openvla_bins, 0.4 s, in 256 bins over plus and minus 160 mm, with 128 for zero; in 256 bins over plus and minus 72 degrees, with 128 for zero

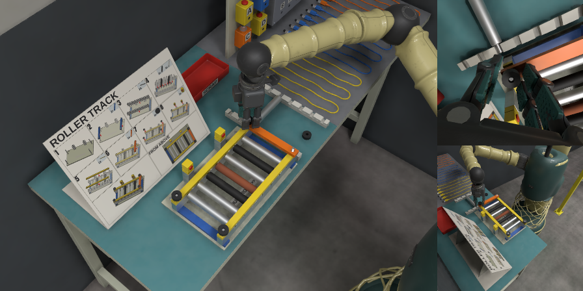R 87 -80 1355, 0 58 82, 18 80 -57, 34. Base. Camera 1151, 0 -58 -82

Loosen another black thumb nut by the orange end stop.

127 128 128 128 155 166 78 128 128 128
